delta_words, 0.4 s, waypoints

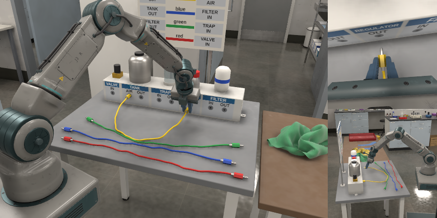R 104 551 1058, 14 91 39, 93 1 -36, 16. Base. Camera 1450, 0 46 89, 100 -1 0

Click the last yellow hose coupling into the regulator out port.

R right 1 down 1 away 10 ccw 2 close 16 B500500500
